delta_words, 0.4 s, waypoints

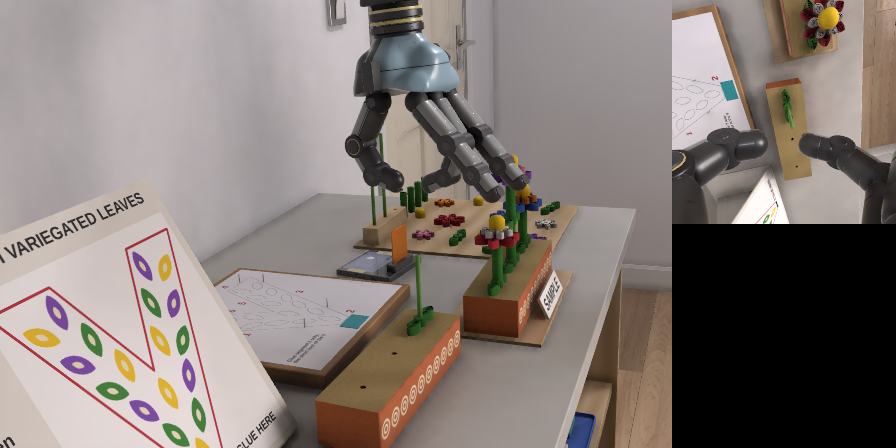R 74 234 893, 5 100 -7, 78 -8 -62, 27, tips 0 -27 158, 30 118 163, 0 24 160, -30 119 162. Camera 442, -2 29 96, 100 7 0

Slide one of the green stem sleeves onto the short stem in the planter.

R left 5 up 22 away 147 tipaway 1 cw 3 open 1t500500500i500507494m500501500r500505495
